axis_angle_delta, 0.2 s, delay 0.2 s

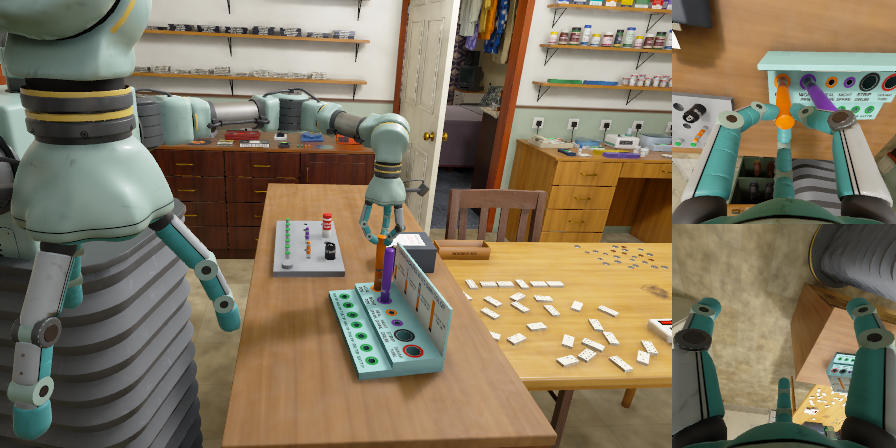R 379 -359 381, 0 0 -100, 0 100 0, 142, tips 0 -82 147, 71 41 147, -71 41 147. L 540 367 166, 1 -4 -100, 79 -61 3, 15, tips 0 16 145, 12 -7 145, -14 -8 145. Base. Camera 579 -617 592, -14 92 -37, 98 17 4

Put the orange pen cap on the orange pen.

right position: 0.0 0.0 0.0
left position: 0.0 0.0 -1.2; gripper: 0.0; thumb: 0.0 -2.2 -1.2; index: -2.4 1.4 -1.7; middle: 2.6 1.6 -1.9
base: 0.0 0.0 0.0
